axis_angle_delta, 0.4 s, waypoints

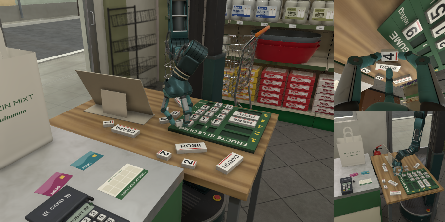R 335 235 67, 5 20 -98, -51 85 15, 46, tips 0 -29 153, 27 16 153, -29 16 153. Base. Camera 1018 752 500, -69 -59 -42, -65 76 0

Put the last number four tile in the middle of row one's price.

position: -7.2 3.0 -1.0; rotation: -0.25 -0.03 0.97 34.0; gripper: 3.1; thumb: 0.0 0.5 -0.2; index: -0.6 -0.3 -0.2; middle: -0.1 0.0 -0.1
base: 0.0 0.0 0.0
